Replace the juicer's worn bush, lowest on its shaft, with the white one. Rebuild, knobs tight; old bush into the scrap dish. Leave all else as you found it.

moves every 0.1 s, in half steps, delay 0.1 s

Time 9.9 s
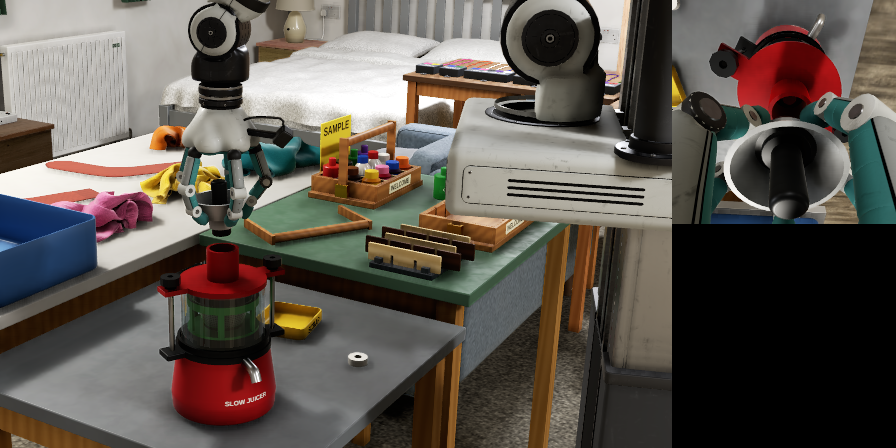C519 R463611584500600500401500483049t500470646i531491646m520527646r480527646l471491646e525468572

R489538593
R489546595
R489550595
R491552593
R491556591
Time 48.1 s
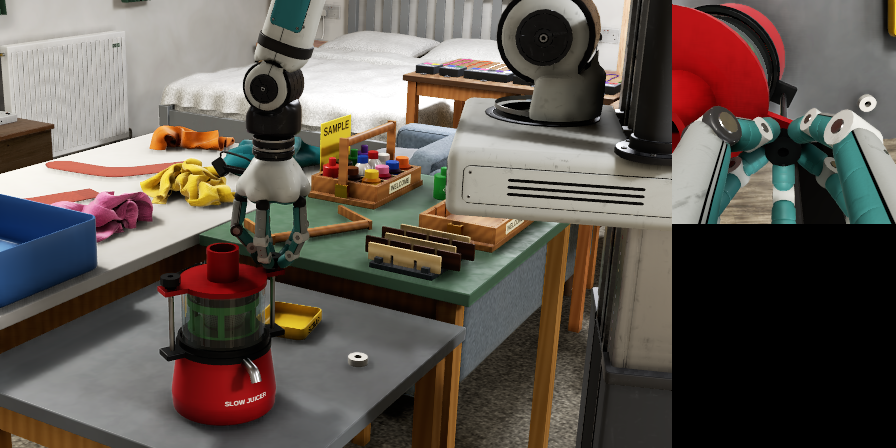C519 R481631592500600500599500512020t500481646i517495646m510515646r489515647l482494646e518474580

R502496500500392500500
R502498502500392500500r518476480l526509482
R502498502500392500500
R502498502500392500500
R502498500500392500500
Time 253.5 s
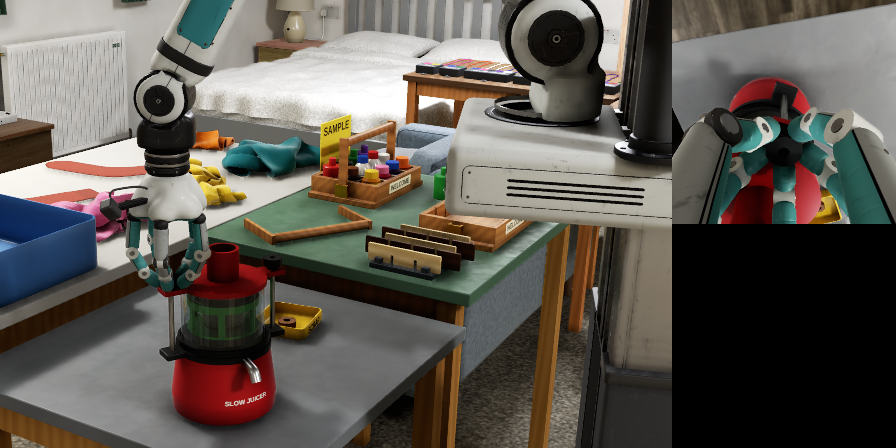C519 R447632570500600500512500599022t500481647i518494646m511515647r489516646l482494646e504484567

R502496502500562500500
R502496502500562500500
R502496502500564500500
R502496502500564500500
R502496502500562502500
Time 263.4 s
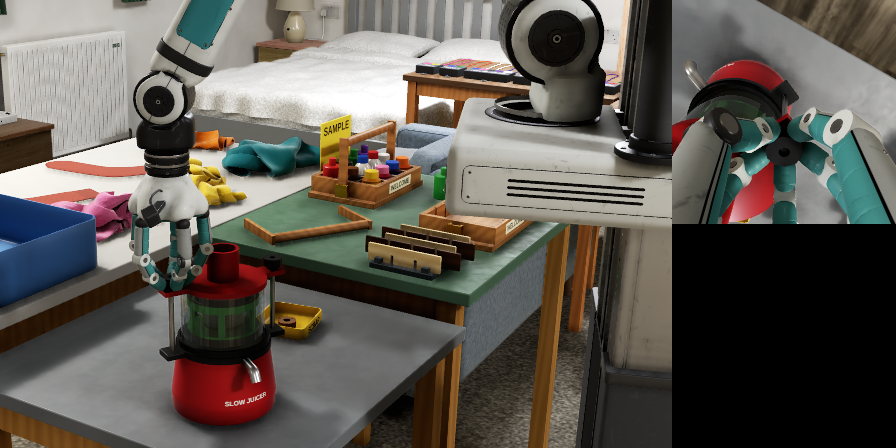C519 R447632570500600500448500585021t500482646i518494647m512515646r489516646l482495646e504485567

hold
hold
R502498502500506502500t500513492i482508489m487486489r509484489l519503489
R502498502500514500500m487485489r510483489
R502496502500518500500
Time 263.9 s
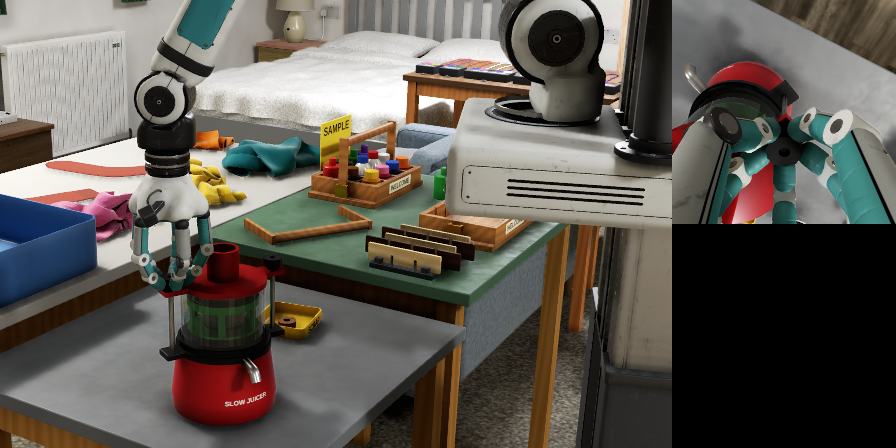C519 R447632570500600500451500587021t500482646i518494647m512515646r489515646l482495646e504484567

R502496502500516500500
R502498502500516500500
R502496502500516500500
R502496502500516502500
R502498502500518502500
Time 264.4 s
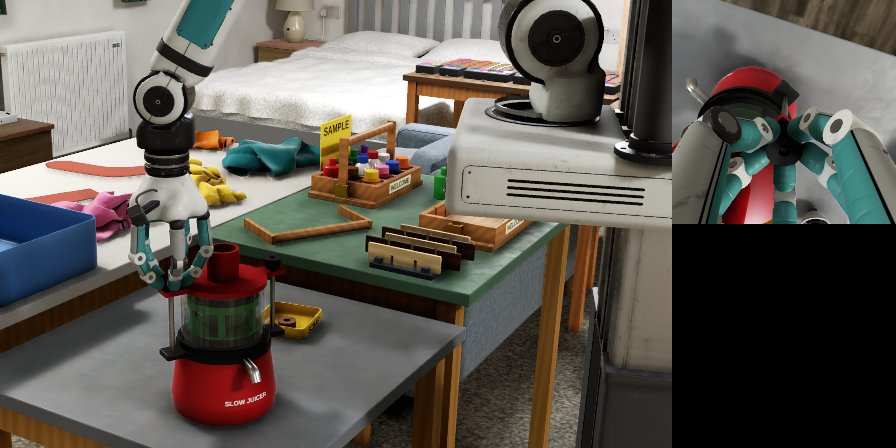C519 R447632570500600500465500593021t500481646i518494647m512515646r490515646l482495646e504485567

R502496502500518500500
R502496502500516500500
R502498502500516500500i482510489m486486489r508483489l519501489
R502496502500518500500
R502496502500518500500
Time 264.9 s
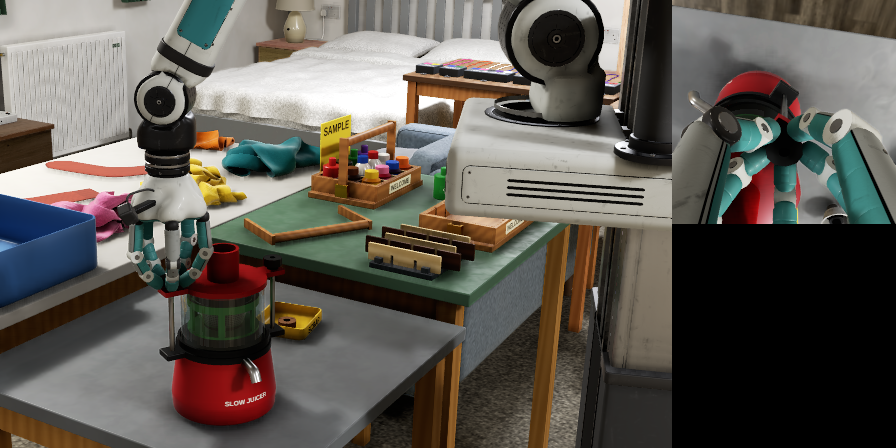C519 R447632570500600500479500598021t500481646i518494647m512515646r490515646l482495646e504484567

R502498502500516500500
R502496502500516500500
R502496502500518500500
R502498502500518500500
R502496502500516500500
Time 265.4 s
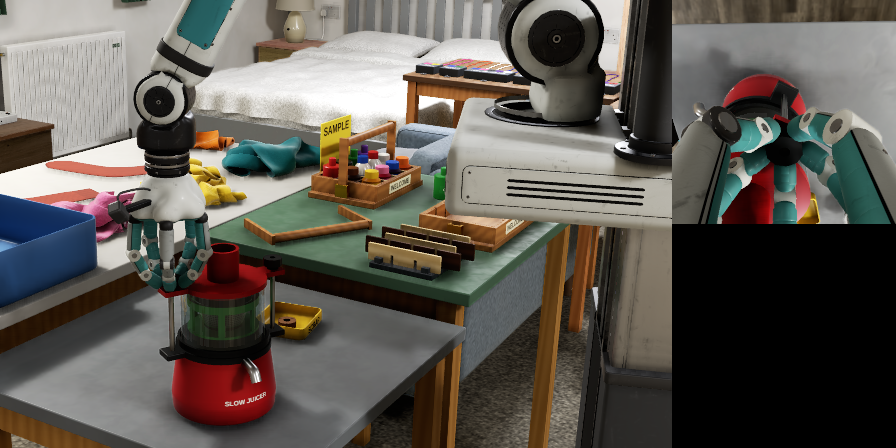C519 R447632570500600500493500600021t500481646i518494647m512514646r490515646l482495646e504485567

R502496502500516500500
R502498502500518500500t501513493i482511488m485487488r507482489l519500489
R502496502500518500500
R502496502500518500500
R502496502500518502500
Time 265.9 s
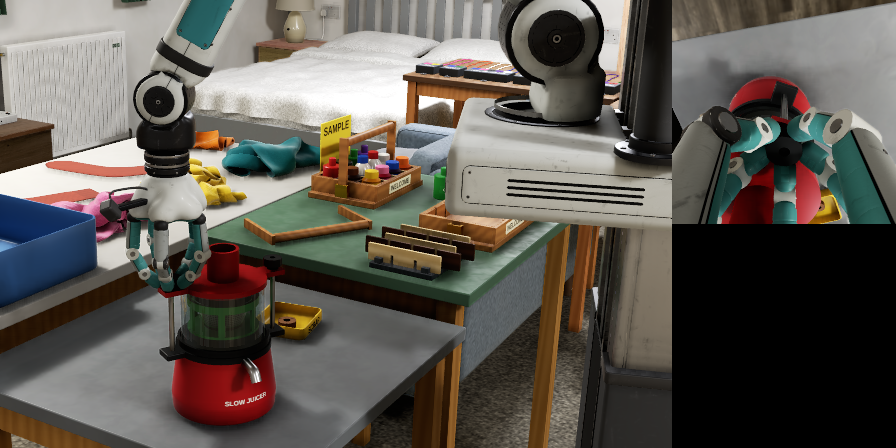C519 R447632570500600500507500600021t500481646i518494647m512514646r490515646l482495646e504485567

R502496502500516502500
R502496502500510500500
hold
hold
Rt501513493i482512488m484488489l520499489
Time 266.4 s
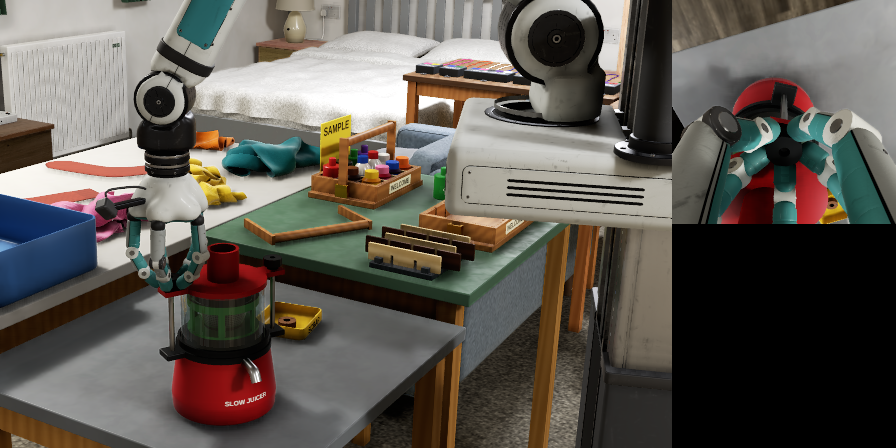C519 R447632570500600500515500599021t500481646i518494647m512514646r490515646l482495646e504484567

hold
hold
R502494502
hold
hold
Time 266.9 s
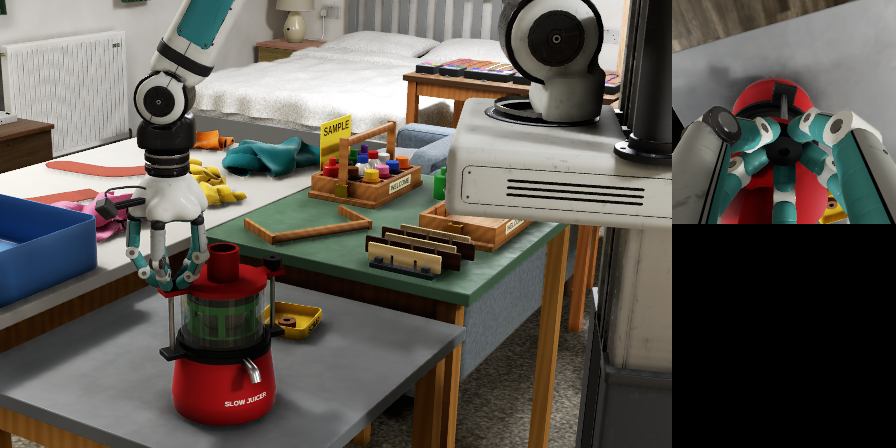C519 R447632570500600500515500599021t500481646i518494647m511515646r489515646l482494646e504484567

R502494502500528500500t501512494i484511490m486489491r506483491l518499491
R502494502500552500500t501511494i485511490m487490491r505484491l517499491
R502496502500562500500t501510495i486511491m487491492r504485492l516498492
R502496502500562500500t501510495i487511491
R502496502500562502500t501510496i488511492m487492493r503485493l515497493
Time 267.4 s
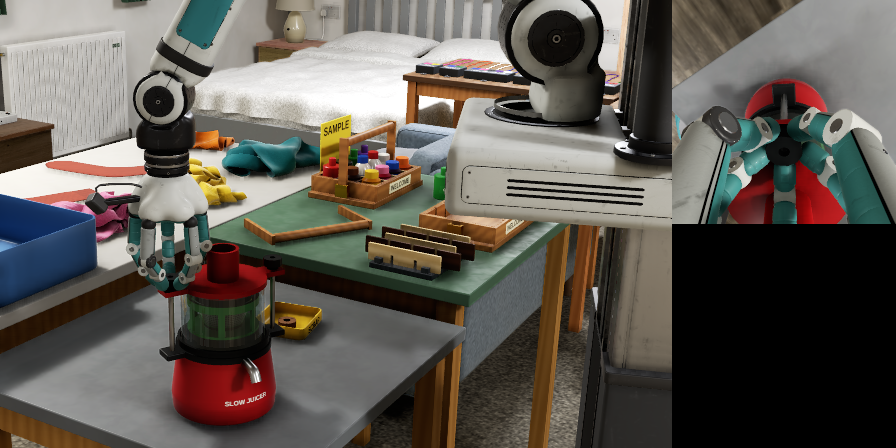C519 R447632570500600500547500588022t500481646i518493647m512515646r490516646l482495646e504485567

R502496502500562502500t501509496r502485493l515496493
R504496502500562500500t501509495m485493493r501484493l515495493
R504496500500560500500t501509495i489514492m484494492r499484493
R506496500500546500500t501509495r499482492l513501493
R506496498500530500500t501509496i490510494m484496493l514502493
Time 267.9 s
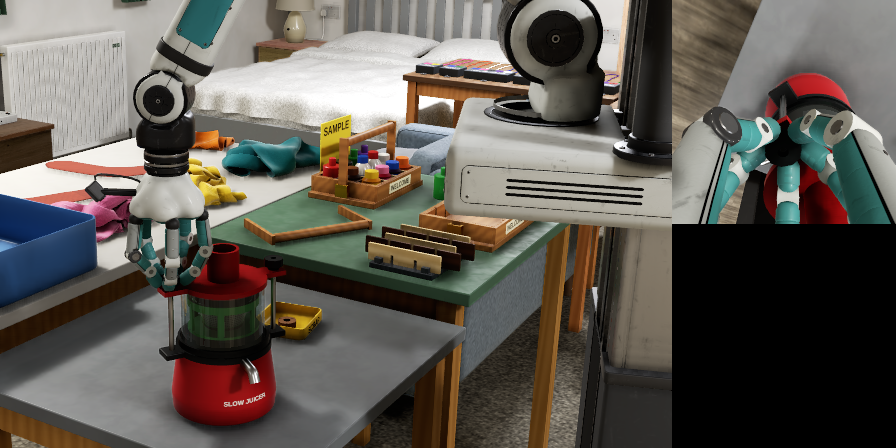C519 R446632570500600500585500552022t500481646i518496646m513514647r490517647l483491646e504484567

R504498500500522500500
R504498500498522500500t501509496i488508493r504487493l513502494
R504498500498522500500t501509495
R506498500500524500500t501509495
R506498500500538498500t501509495l513501493
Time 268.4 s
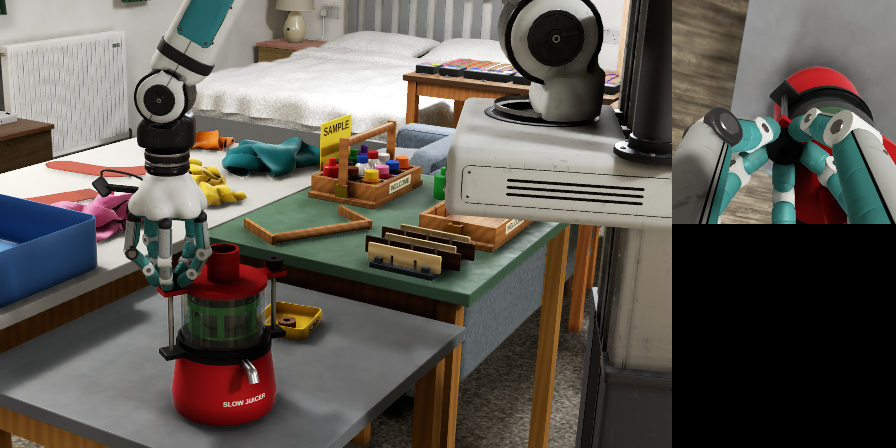C519 R446632570499600500594501534022t500481646i518494647m512515647r489515646l482493647e504484567

R506498500500548498500t501509495r502486493
R506498500500536500500t501509496i489511492l513499493
R506498500500516500500t501509495i489513492r500484493
Rt501509495l514496493
Rt501509495
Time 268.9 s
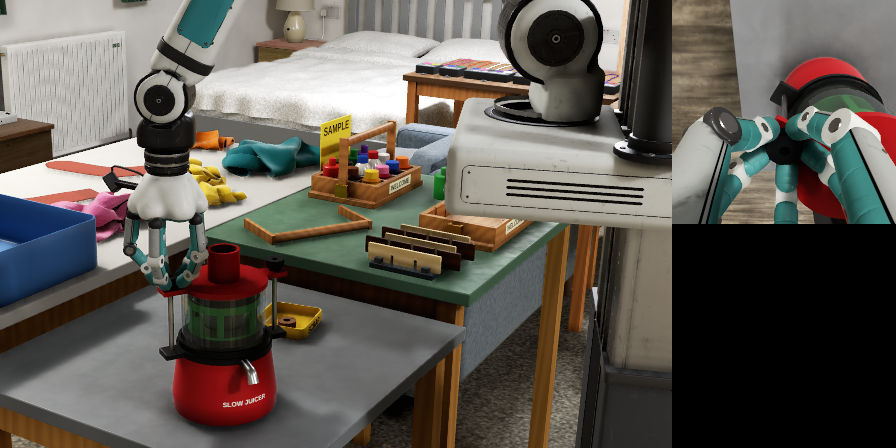C519 R446632570500600500599500510022t500481646i517492647m513514647r490517646l481495646e504484567

R502498502500500500500t501509495r500484493
Rt501509495
Rt501509496l515496493
Rt501509496
R502498502500500500500t501509496
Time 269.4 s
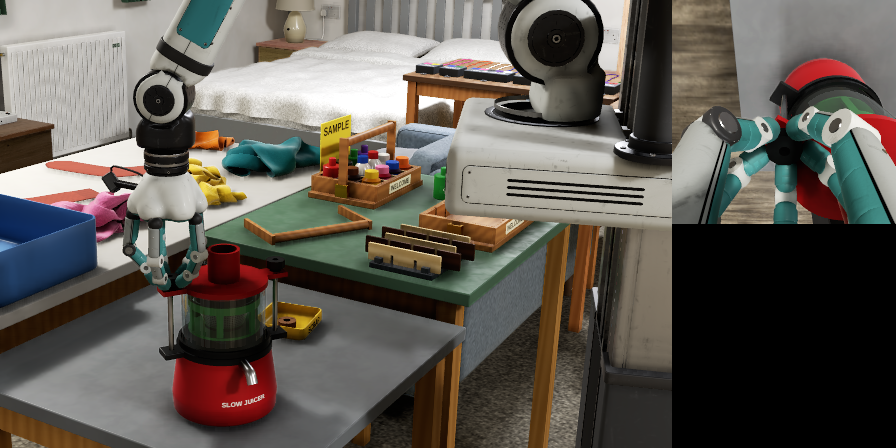C519 R446632571500600501599500511022t500481646i517493647m513514647r490517646l482494646e504484567

Rt502509495
Rt502509495
Rt502509495
Rt501508496i489510493m487493493r503486494l514499494
R506498498498496500500t501504498i495505497m494497497r501493497l507499497
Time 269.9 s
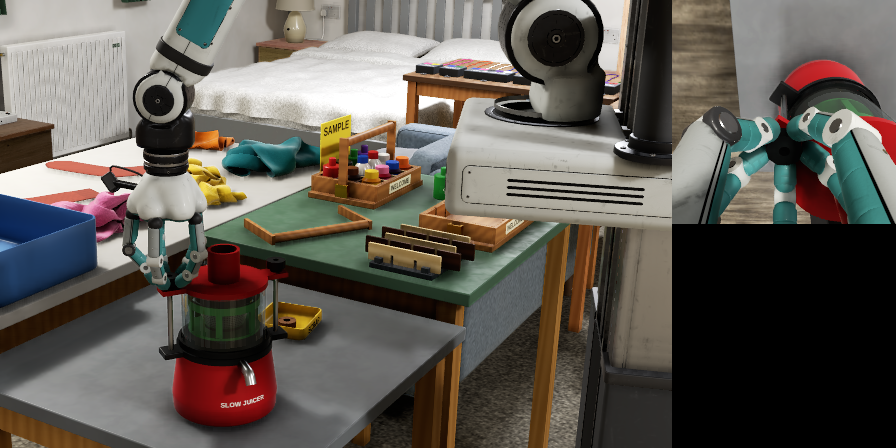C519 R446632571500600501599500512022t500481646i518493647m512515647r489516646l482494646e504484567

R508496496498480500500t500499500i500501500m500500501r501500500l500499500
R508496496500476500500i501500500m500501500r500501500l499500500
Rr499501500l499500500
Rt500500499i500500499m500501499
Rt500499499i500500499m500501499r498502500l498499500
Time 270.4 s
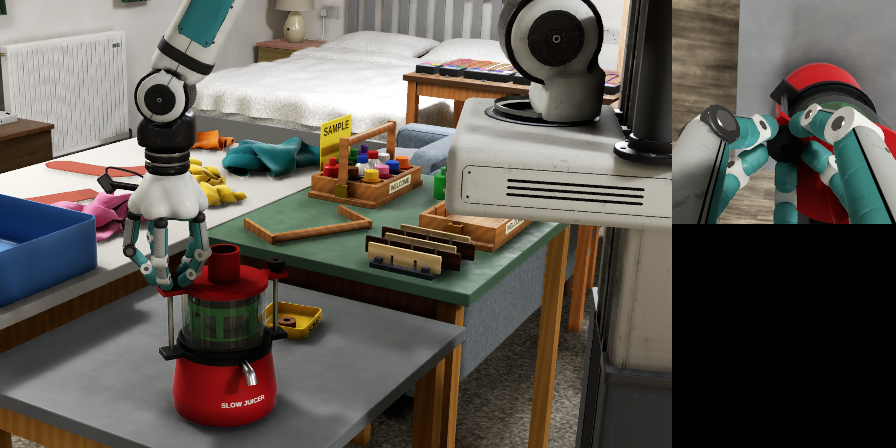C519 R447631570500600500597500524026t500479647i520492648m514516647r489517646l481494647e504484567

R504492502t500496500i504499499m502504500r497504500l495499500
R502480502t500495500i505500499m502504500r497503500
R502472502t500497500m501503500l497499500
R502472502t500499500i501501500m500502500
R502472502500498500500r499500500
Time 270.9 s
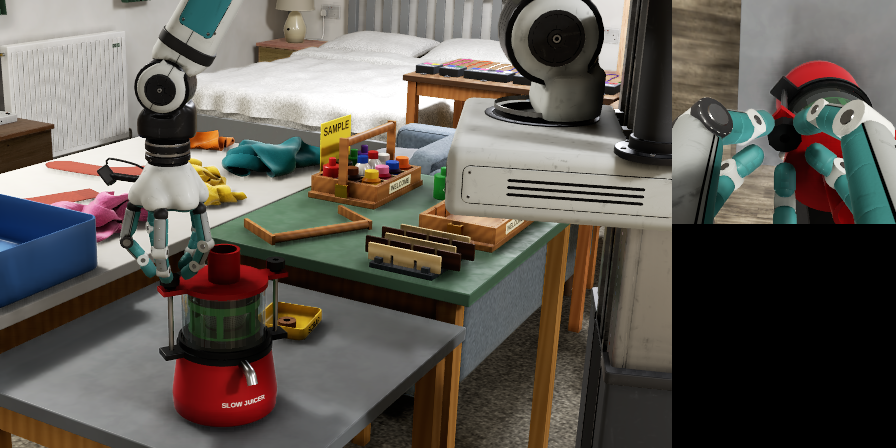C519 R447627570500600500597500524034t500474646i525492646m516520647r486521646l476492647e506482566

R504472502500496498500
R508472504500486500500
R510476507498470500500
R515478511498452500500
R519480511500434500500
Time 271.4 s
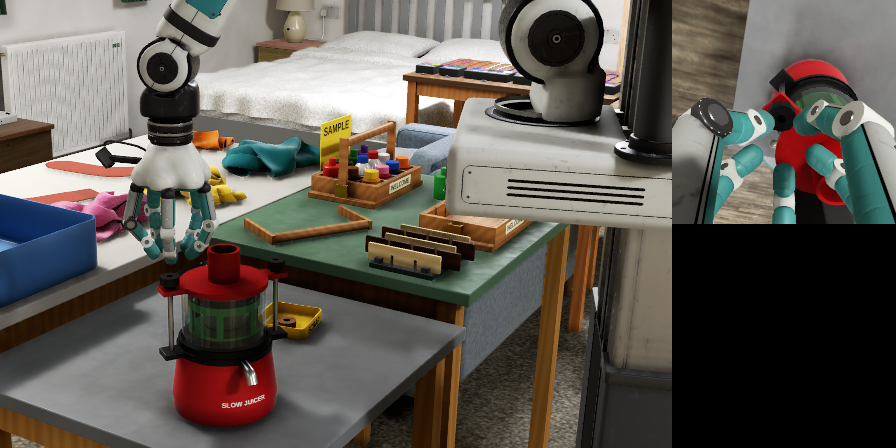C519 R448621571500600500592500539035t500474646i524492646m515521647r485520646l476492647e510478567

R521482511500420500500
R523484513500410500500
R523488515500406500500
R523488515500404500500
R523488515500404500500
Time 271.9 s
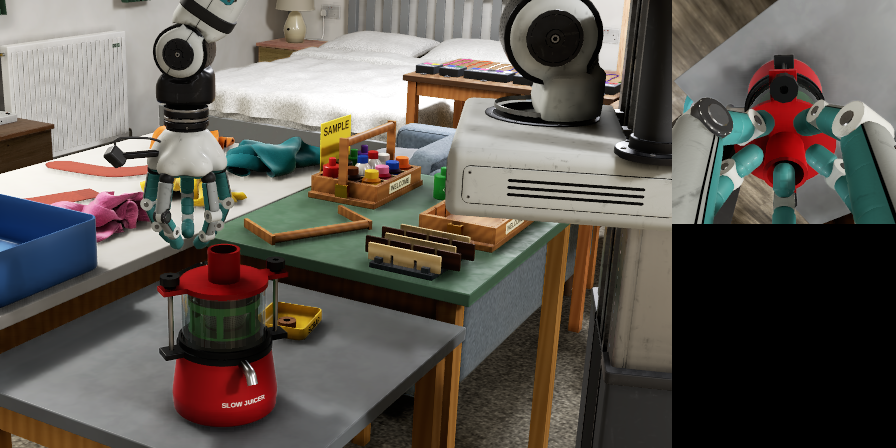C519 R453617574500600500539500592035t500474646i524492646m515521647r485520646l476492647e515474568

R525490515500404500500
R525492515500404500500
R523492515500404500500
R523490515500404500500
R525492515500404500500
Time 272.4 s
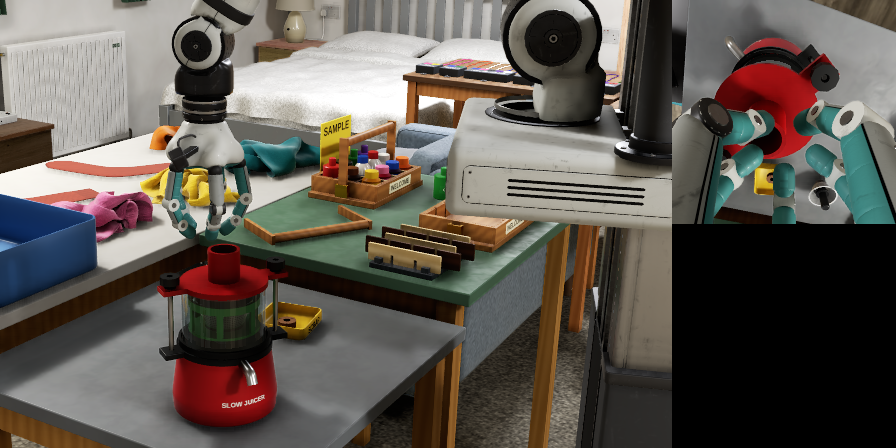C519 R459615577500600500453500588035t500474646i524492646m515521647r485520646l476492647e520471569

R525494515500404500500
R525494515500404500500
R525494515500404500500
R525494515500404500500
R525496515502404500500
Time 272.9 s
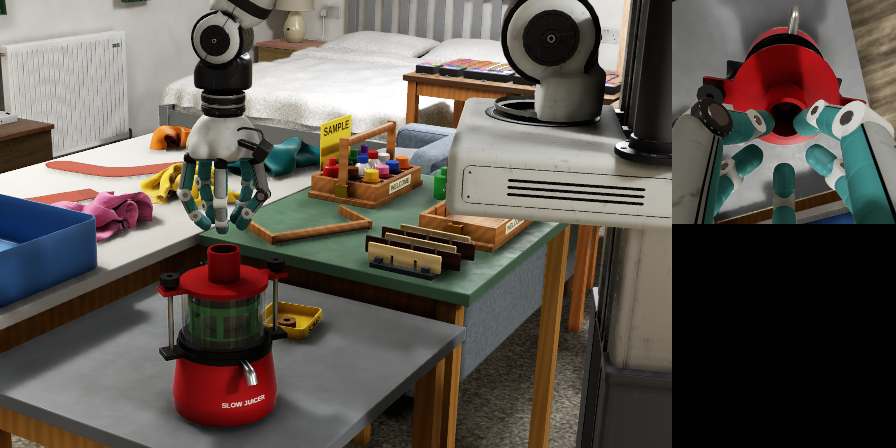C519 R465614581500600500402500520035t500474646i524492646m515521647r485520646l476492647e524469571

R525496515502404500500
R525498515500404500500
R525498515500404500500
R525498515500406500500
R525498515500404500500
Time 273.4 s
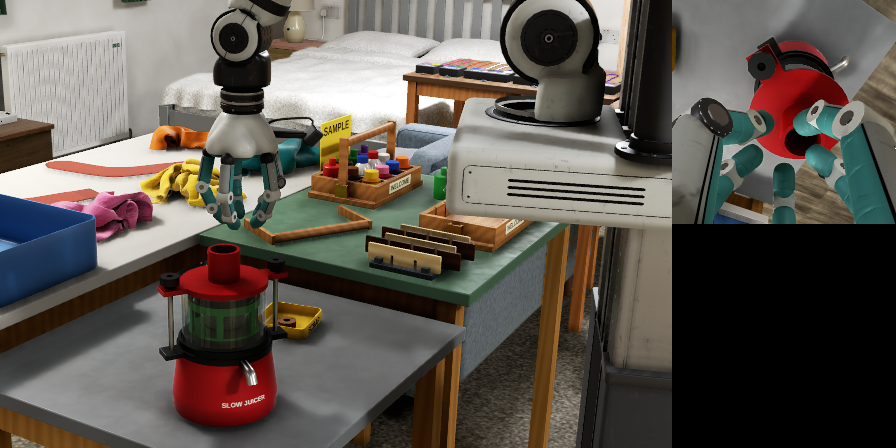C519 R471613584500600500422500437035t500474646i524492646m515521647r485520646l476492647e527467572

R525500515500404500500
R525502515500404500500
R525504513500406500500
R525504513502408500500
R525506513502418500500
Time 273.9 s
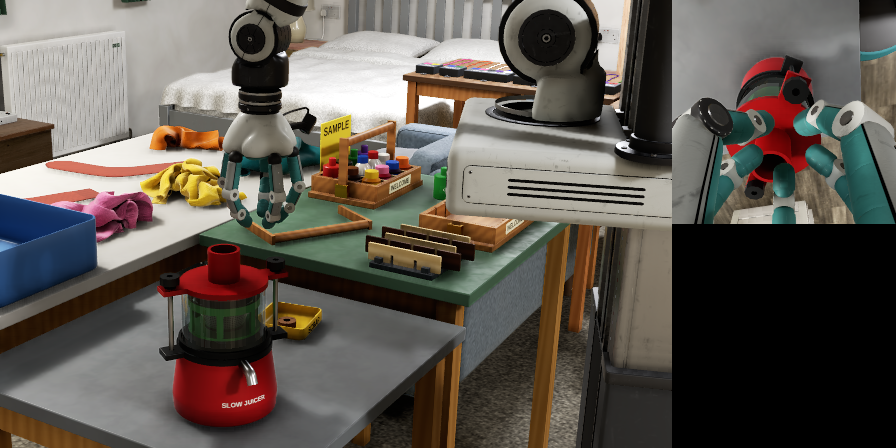C519 R477614588500600500497500400035t500474646i524492646m515521647r485520646l476492647e530466573

R523510513500432500500
R519516511500452500500
R515520509500470500500
R510514505500486500500
hold
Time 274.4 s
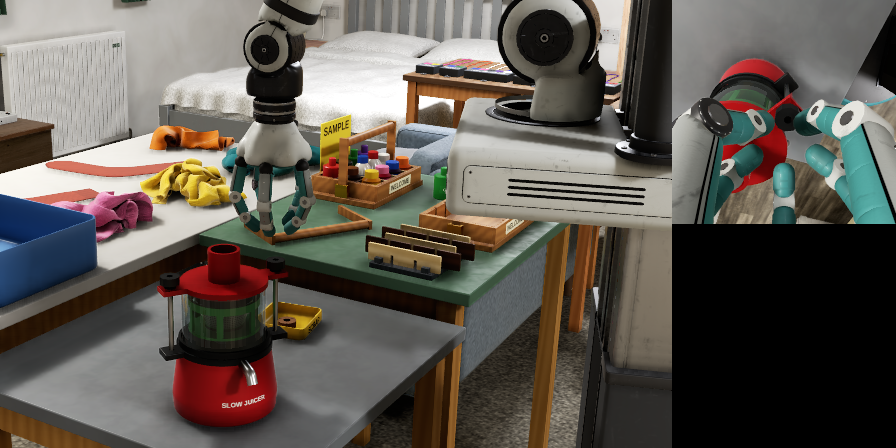C519 R481618591500600500544500410035t500474646i524492646m515521647r485520646l476492647e529466575

hold
R502498500500500500500
hold
R502504500
R504520498
R506536496
R504546494
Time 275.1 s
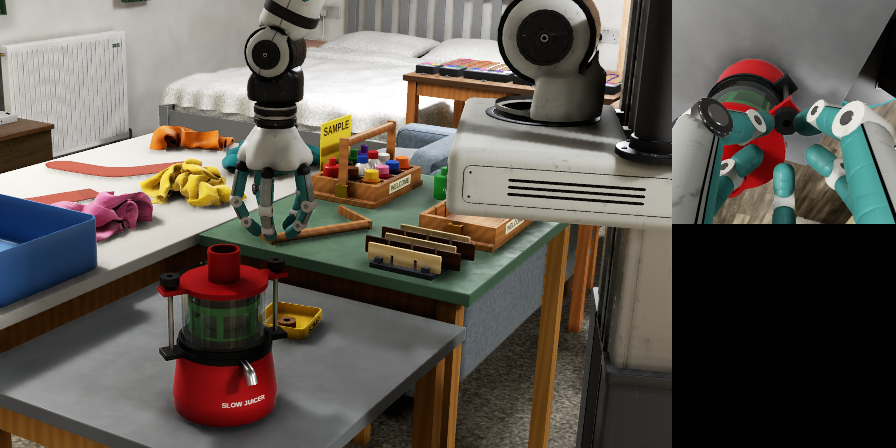C519 R482620590500600500544500410035t500474646i524492646m515521647r485520646l476492647e527468576

R504548496
R504540498
R504528500
R504512500
hold
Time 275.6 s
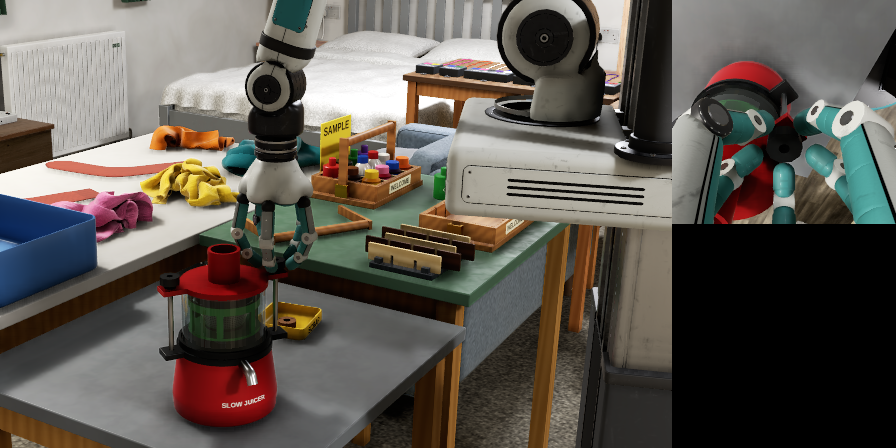C519 R482631589500600500544500410035t500474646i524492646m515521647r485520646l476492647e518474578

hold
hold
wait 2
R502500500
R502502500
hold
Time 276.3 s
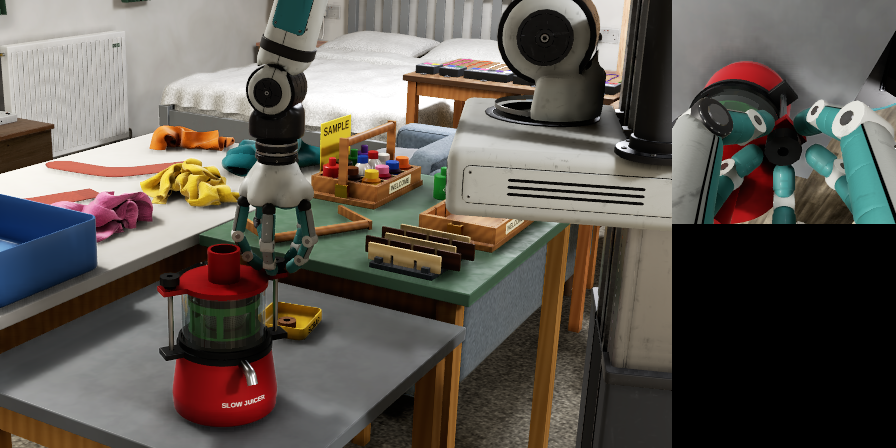C519 R482632589500600500544500410035t500474646i524492646m515521647r485520646l476492647e517474578

hold
Rm499500500
Rt500503500i497501500m497497500r502497500l504501500
R502498502500502500500t500504500i496501500m497496500r503496500l505502500
Rt500504500i496501500m497496500l505502500
R502498502500502500500t500504500i495501500m497495500r503496500l505502500
R502498500500502500500t500504500i495501500m497495500r503496500l501500500
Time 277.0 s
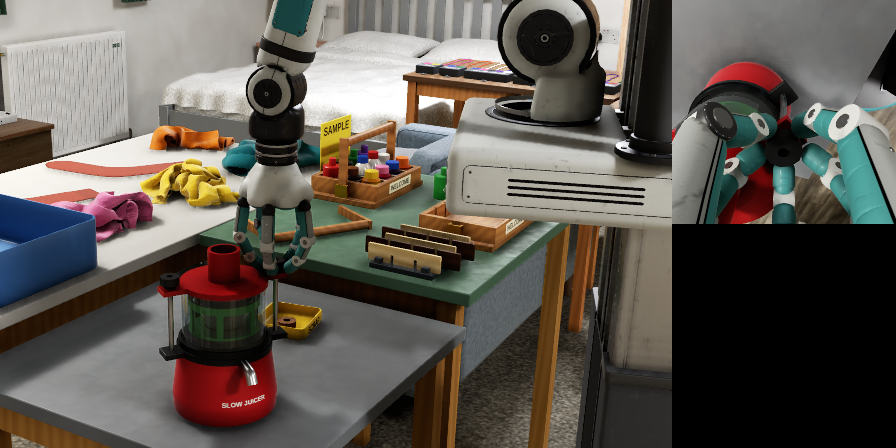C519 R482632589500600500543500410027t500478646i521493647m513517647r488517647l480493647e517474578

R502498500500506500500t500501500i499500500m499499499r500499500l502500499
R502500500500516502500t500504497i494502496m495494495r504494496l508503495
R502500500500526502500t500508495i489504493m492490493r507490493l514505493
R502498502500546500500i489505494
R502498502500564500500l512503494
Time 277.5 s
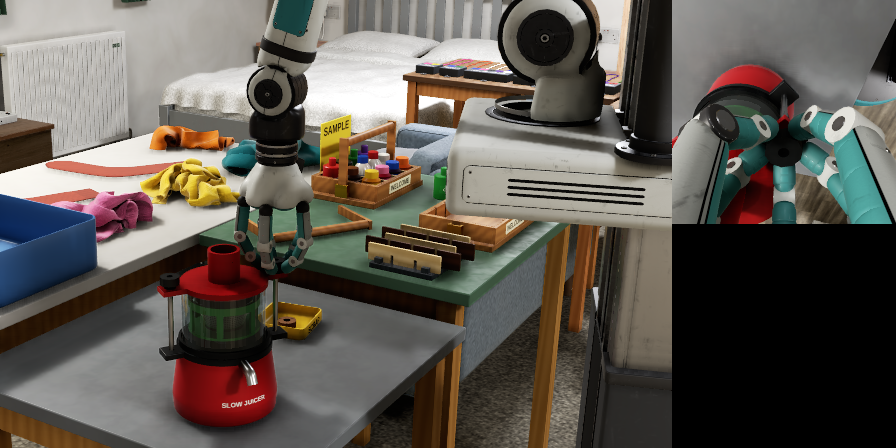C519 R482632589500600500533500406023t500480646i519493646m512515646r490515646l481495646e517474578

R502498500500572500500m491492494r504490495l512501494
R502498500500574500500t500508496i489507493m489491493r504488494l514500493
R502498500500574500500t500509496i487508492m488490492r505487493l516501492
R502498500500574500500t500510495i486509491m487489491r506486492l517501491
R502498500500574500500
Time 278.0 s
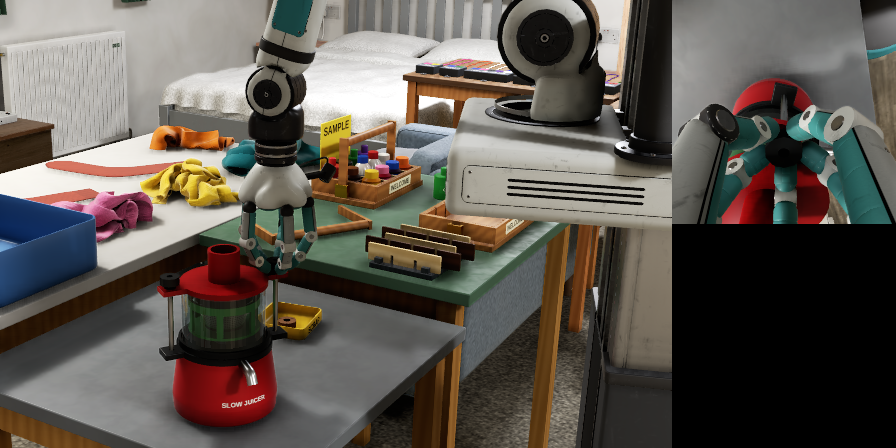C519 R482632589500600500471500404022t500480646i518492646m512514646r491515646l482495646e517474578

R504496500500574500500
R504496500500574500500i486509492r505486492l517501491
R504498500498574500500
R504498500498574502500
R502496500500574500500i487510492l518500491
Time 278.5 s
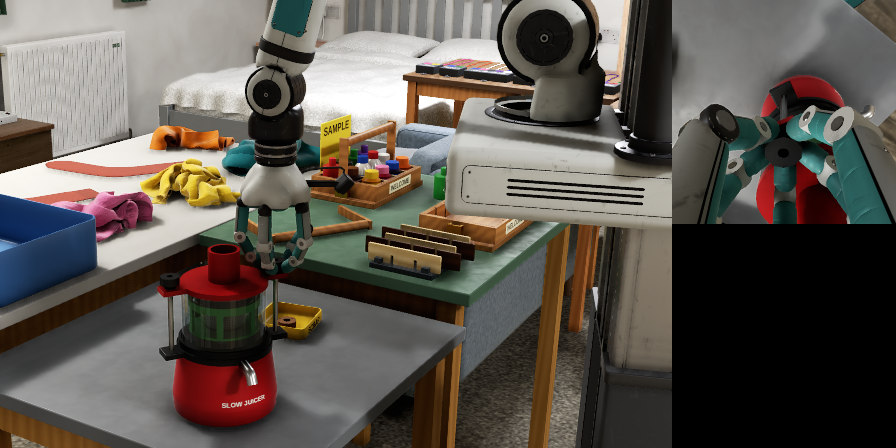C519 R482632589500600500418500443021t500480646i518492646m512514646r490515646l482495646e517474578

R502496500500574500500
R502498500500572500500m487490491l518499491
R502498500500562500500
R502496500500548500500
R502496500500532500500
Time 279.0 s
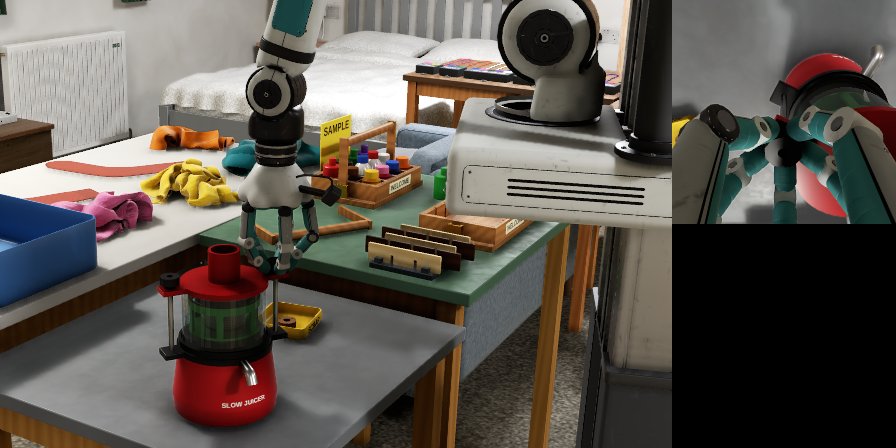C519 R482632589500600500400500503021t500480646i518493646m512514646r490515646l482495646e517474578

R502498500500520500500i487511492m486491492r504485492l518498491
R502498500500516500500
R502496500500516502500
R502496500500514502500
R502498500498514500500
